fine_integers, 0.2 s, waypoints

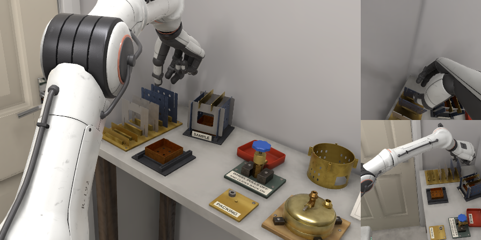R 731 450 131, -1 31 -95, 100 4 0, 31, tips 22 40 176, 34 93 178, 9 92 178, -14 57 94, -30 56 84. Base. Camera -27 -287 523, 67 59 -45, 68 -73 5
73050,45045,13052,-20115,-20883,-3207,3103,2168,4039,17641,3356,9296,17800,865,9248,17772,-1385,5710,9352,-3005,5553,8441,0,0,0

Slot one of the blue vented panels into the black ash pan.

73032,45053,11909,-20119,-20881,-3201,2226,2168,4439,17641,3357,8796,17800,865,8748,17772,-1389,5709,9358,-3042,5554,8457,-1,1,0
